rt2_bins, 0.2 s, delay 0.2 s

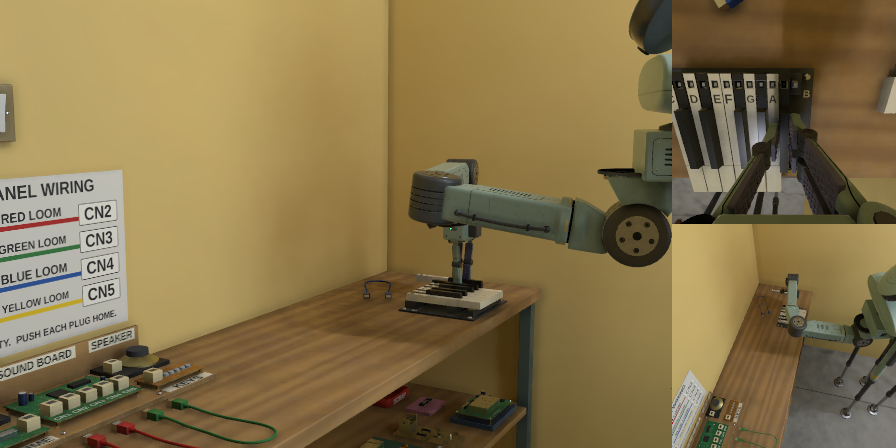R 569 -409 57, 0 0 -100, -29 -96 0, 11. Base. Camera 379 1469 440, 25 -96 -14, -97 -25 0

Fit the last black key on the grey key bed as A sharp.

0 128 128 128 128 128 128 199 128 128 128
